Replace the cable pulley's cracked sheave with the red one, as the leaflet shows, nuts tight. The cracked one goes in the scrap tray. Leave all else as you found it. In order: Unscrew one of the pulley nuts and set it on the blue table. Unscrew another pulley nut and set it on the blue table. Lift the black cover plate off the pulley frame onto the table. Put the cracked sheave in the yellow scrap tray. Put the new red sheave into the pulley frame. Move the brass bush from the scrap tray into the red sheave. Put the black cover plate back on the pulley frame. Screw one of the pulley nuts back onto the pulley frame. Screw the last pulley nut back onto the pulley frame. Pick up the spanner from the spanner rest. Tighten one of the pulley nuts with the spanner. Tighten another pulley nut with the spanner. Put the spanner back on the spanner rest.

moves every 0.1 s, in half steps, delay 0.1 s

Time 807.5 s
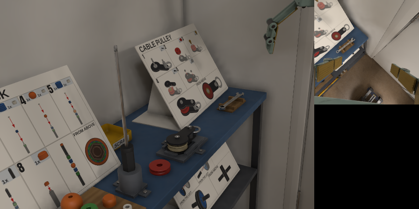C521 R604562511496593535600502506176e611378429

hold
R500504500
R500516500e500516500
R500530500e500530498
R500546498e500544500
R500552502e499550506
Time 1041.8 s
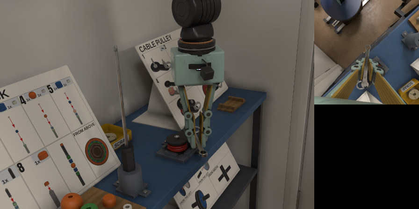C521 R519603455499600500400499492012e552413412

hold
hold
hold
R490500501499498506500
R500500500499488506500
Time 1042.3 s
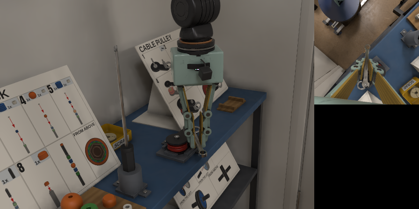C521 R519603455499600500400499496013e552413413

R507498497499486504500
R511498492500488500500
R513494484500492500500
R511488483500494500500
R509476493500484500500
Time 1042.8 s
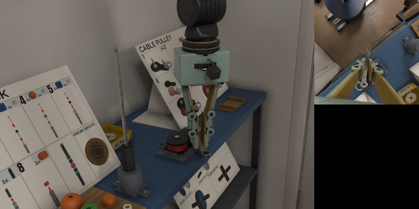C521 R521602453497600500401497484011e555411411

R507466509500468498500
R508474525500446498500
R511490536500428498500
R515502539500420498500
R515500539500420498500
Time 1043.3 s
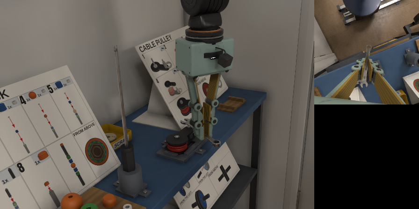C521 R523597456497600499413497450011e558409411

R515500539502420498500
R515500539502418500500
R515500539502416500500
R515500539500416500500
R515500539500416498500
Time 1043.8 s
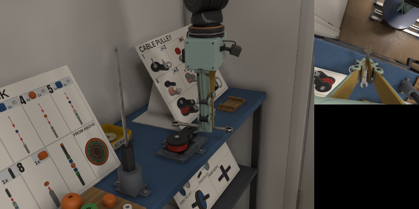C521 R527597467499600497477497403011e561413418

R515500539500418498500
R511506532500430500500
R508514525502446500500
R506524515502468500500
R503530507
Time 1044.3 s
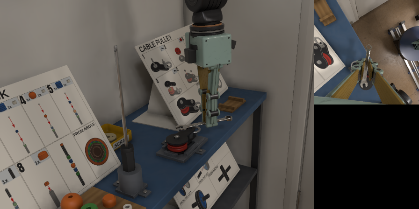C521 R530599476501600496537496407011e562417423

R500522502
hold
R500498498
hold
hold
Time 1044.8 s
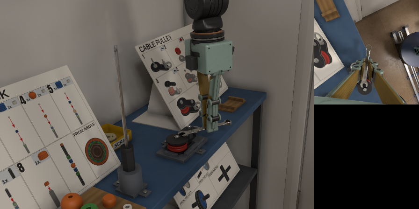C521 R530603476502600497539497408011e561418424

hold
R494500497500498500500
R487502494500496500500
R483502491
R485500490
R488500488
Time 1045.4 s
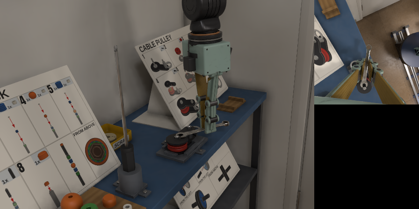C521 R528603475502600497541497409012e559419423

R488500488
R491500493
hold
hold
R501500494498508502500
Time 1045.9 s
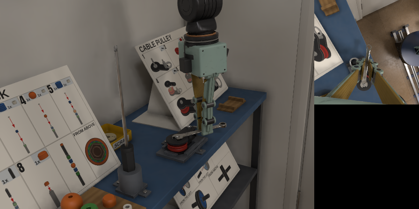C521 R526603473502600497541497409011e558418423

R504500486500516502500
R505498479500526500500
R506498473498534500500
R507500465496542499500
R506500462494544501500
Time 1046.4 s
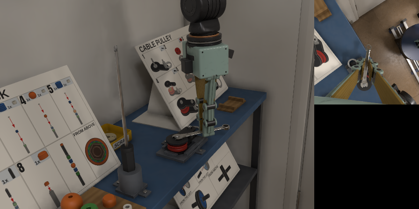C521 R527603469501600499522499403012e558416420

R504500462494544501500
R499500464494542501500
R497500463494542501500
R495500465494542501500
R493500465494542501500
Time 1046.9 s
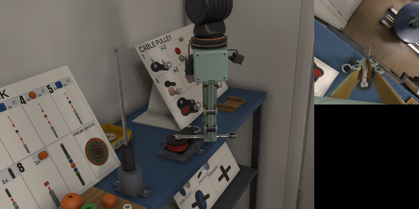C521 R528603461500600499487499401012e558413417

R491500464494544501500
R487500464493544503500
R485500465493544503500
R483500465495544503500
R481500467496544501500
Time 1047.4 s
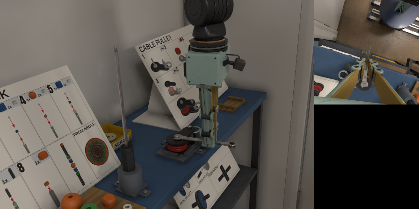C521 R526603454499600499457498410012e556412414

R478500468495544503500
R476500470495544503500
R474500472495544503500
R472500472497544504500
R469500475497544504500
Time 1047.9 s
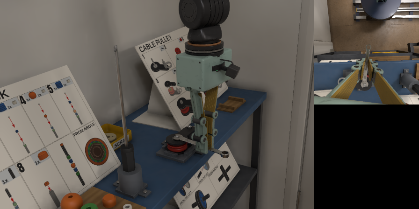C521 R522603447499600499427499432012e552411409

R467500477497546504500
R467500479497546506500
R464500481497544506500
R470498485497538506500
R473498488497530506500
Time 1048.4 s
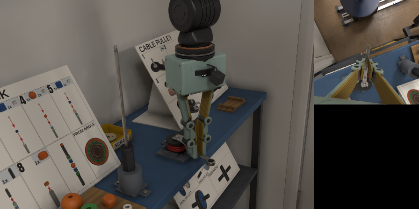C521 R516603443499600500408499460012e548411406

R481500493497520506500
hold
hold
R479500493500522502500
R471500492500534502500
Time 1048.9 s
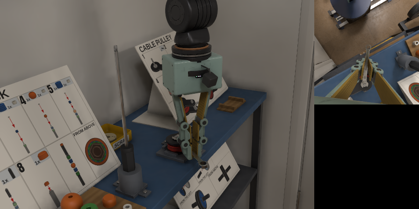C521 R514603442498600499405497468012e547411406

R473500492500530502500
R482498495
hold
hold
R476500496499524504500
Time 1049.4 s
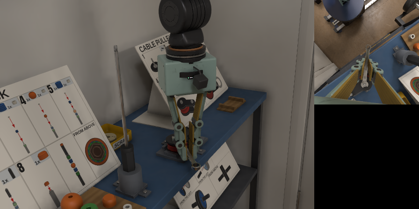C521 R511603441498600500402498480012e546412405

R466500495499538504500
R470500496499532504500
hold
hold
R490498501499500504500
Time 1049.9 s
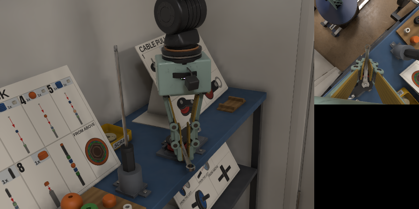C521 R509603441499600500400499493013e544412404

R500498500499488504500
R507498497499484504500
R511498492499486504500
R513496484500490502500
R513490482
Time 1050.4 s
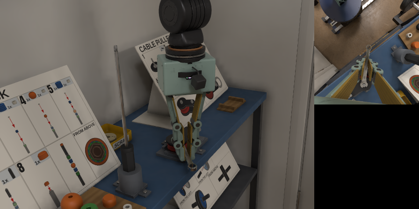C521 R510603440497600499402497482012e546411405

R511474496500502500500
R513462518498506498500
R528470559496516497500
R541488593496526497500
R552500615496532497500
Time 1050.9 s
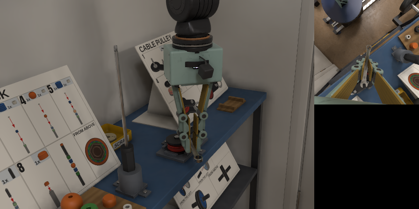C521 R515597443497600499401497486012e552407403

R555500621500532498500
R557502624503532496500
R557500624503532496500
R557502624503532496500
R557500624505530497500
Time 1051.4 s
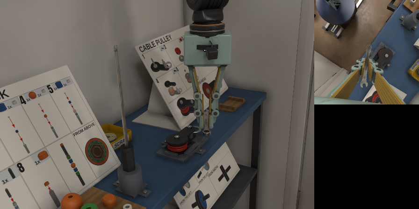C521 R528597473498600495401498514011e563414421

R557500624507530497500
R557500624507528495500
R557502624507528495500
R555502623507528497500
R557502624507526497500
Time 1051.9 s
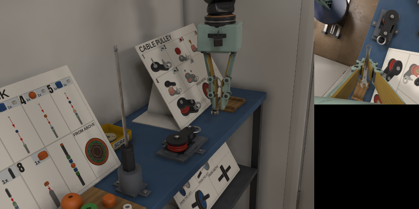C521 R544597508499600496409501542011e575426439

R555500621507526497500
R548502612508524497500
R541506593508520497500
R526522558
R512534528506504499500
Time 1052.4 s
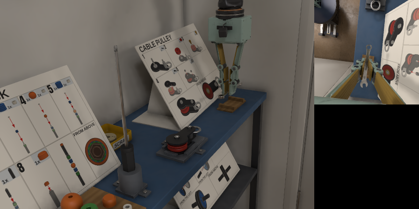C521 R556598535499600497420501559012e582438451

R501528508506502499500
R498510500
R498500498
hold
R500504500
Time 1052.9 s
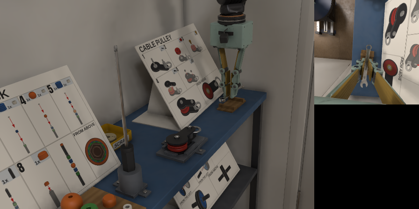C521 R557602537500600500420500560011e582439452

R500518500
R500534500
R498538500
R500530500502500500520
R500516500
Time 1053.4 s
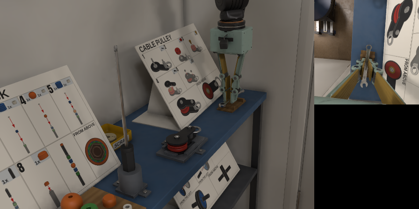C521 R557608537500600500420500560011e581443455

R500508500
R500500500500500500500
hold
R500500500
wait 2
R500480500
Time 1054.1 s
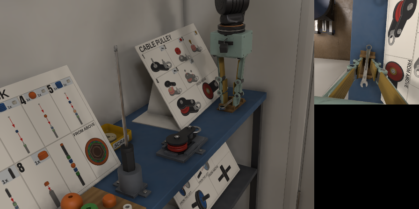C521 R557610537500600500420500560032e581444455

R500458500
R500438498502504500500
R502436498504510503508
R509446495507522507500
R513460492510534512513
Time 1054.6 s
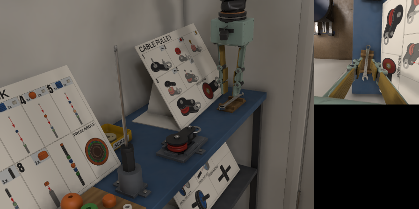C521 R557598537499600503423497564037e583437450

R516478490512538514500
R513484492512536514509
R516488490512544518500
R518486487513552524507
R520484487511550524500
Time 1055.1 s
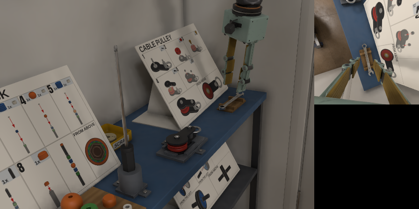C521 R561593534489598516453481586058e589425443

R518486488509544522504
R515490492505540519500
R516490490503538519504
R516488490499544522500
R518484487498548524500
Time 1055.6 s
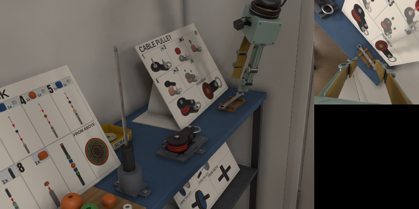C521 R565590532480594529494469595069e596417437

R518486488496544524500
R514492490493536519500
R515490492491536521500
R518486487490542525500
R523482483487556530500
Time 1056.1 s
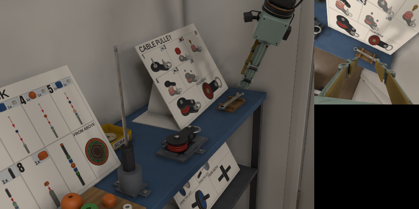C521 R570586529473591533535477591069e602413434

R525482481483566532500
R525484483484560526500
R518488487487544518500
R509494493493522509500
hold
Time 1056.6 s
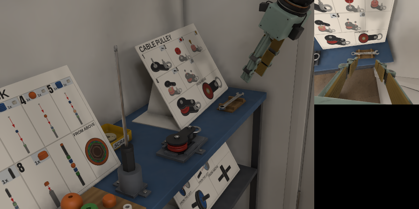C521 R575582525470588537577499564069e608409429

R500502500
hold
R500502500500500500500
hold
hold
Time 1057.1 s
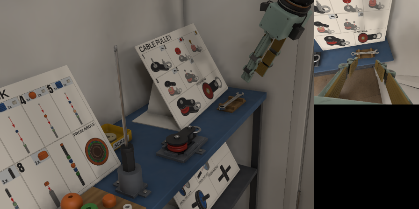C521 R575582525470588536577500564069e608409430

hold
hold
hold
hold
hold
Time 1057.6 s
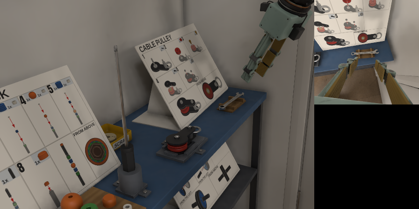C521 R575582525470588536577500564069e608409430

hold
hold
hold
hold
hold
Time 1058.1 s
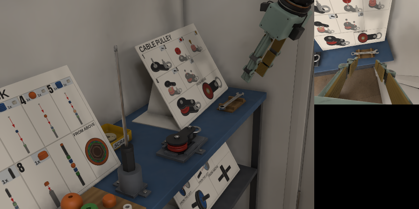C521 R575582525470588536577500564069e608409430

done
